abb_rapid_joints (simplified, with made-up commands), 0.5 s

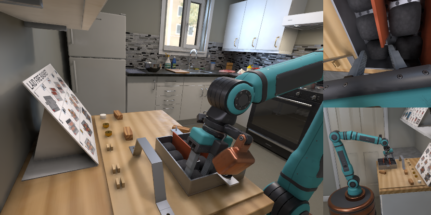R joints -8 -18 123 1 59 -95, 522 72 47, 27 6 -96, -94 -21 -28, 50. Camera 716 420 355, -22 -92 -32, -98 20 7
MoveAbsJ [-8.3,-17.7,122.6,1.4,59.0,-94.9], v10, fine, tool0;
g_MoveTo 50.4;

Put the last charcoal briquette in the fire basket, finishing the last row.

MoveAbsJ [-8.1,-20.1,118.2,1.4,65.8,-95.0], v150, fine, tool0;
